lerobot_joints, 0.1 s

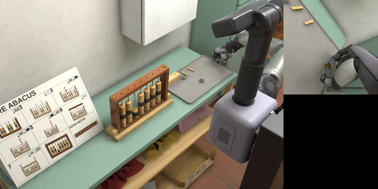R joints 131 86 26 73 -63 -35 -27, 465 -529 39, 0 0 -100, 100 0 0, 5, tips 15 25 91, 15 49 92, 5 37 55, -8 35 49. Torso joints 721. Base. Camera -277 762 1086, 54 -52 -66, -70 -71 0
{"j1.pos": 131.3, "j2.pos": 85.6, "j3.pos": 26.0, "j4.pos": 73.1, "j5.pos": -63.2, "j6.pos": -34.6, "j7.pos": -27.3, "grip.pos": 6, "thumb_x.pos": 15.0, "thumb_y.pos": 25.3, "thumb_z.pos": 90.5, "index_x.pos": 15.4, "index_y.pos": 49.2, "index_z.pos": 91.5, "middle_x.pos": 5.4, "middle_y.pos": 37.0, "middle_z.pos": 54.6, "ring_x.pos": -8.1, "ring_y.pos": 34.7, "ring_z.pos": 49.0, "t1.pos": 720.8, "forward.pos": 0.0, "left.pos": 0.0, "turn_left.pos": 0.0}

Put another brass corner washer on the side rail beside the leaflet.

{"j1.pos": 136.9, "j2.pos": 96.1, "j3.pos": 33.6, "j4.pos": 87.7, "j5.pos": -87.3, "j6.pos": -43.9, "j7.pos": -11.4, "grip.pos": 0, "thumb_x.pos": 15.3, "thumb_y.pos": 29.4, "thumb_z.pos": 88.4, "index_x.pos": 16.2, "index_y.pos": 44.7, "index_z.pos": 89.3, "middle_x.pos": 5.4, "middle_y.pos": 36.9, "middle_z.pos": 55.1, "ring_x.pos": -9.1, "ring_y.pos": 35.7, "ring_z.pos": 48.1, "t1.pos": 720.5, "forward.pos": 0.1, "left.pos": 0.0, "turn_left.pos": 0.0}
